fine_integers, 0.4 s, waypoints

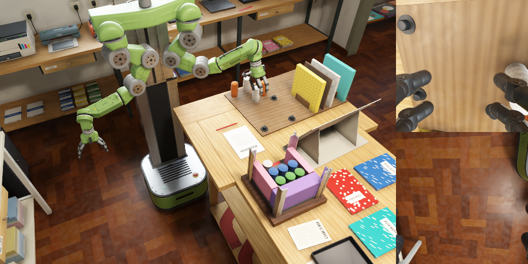R 128 -473 806, 2 -14 -99, 0 99 -14, 126, tips 18 -74 147, 18 74 147, -18 74 147, -18 -74 147. L 302 508 1018, 24 10 -97, -97 3 -24, 63, tips 18 39 146, 18 -39 146, -18 -39 146, -18 39 146. Base. Camera 1455 -315 2070, -67 25 -70, 40 92 -6
12784,-47314,80604,-26,31097,-2112,12610,1842,-7389,14665,1842,7371,14671,-1842,7370,14671,-1842,-7372,14670,30183,50760,101827,-20301,20612,-1423,6264,1797,3930,14598,1842,-3933,14637,-1843,-3870,14615,-1842,3914,14650,0,0,0

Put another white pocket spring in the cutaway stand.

12790,-47319,80603,-27,31110,-2110,12610,1842,-7381,14669,1842,7362,14675,-1843,7362,14675,-1843,-7362,14675,21958,54267,101250,-20191,20367,-928,6289,1793,3944,14599,1842,-3963,14639,-1842,-3900,14617,-1842,3885,14653,-1,-2,-2
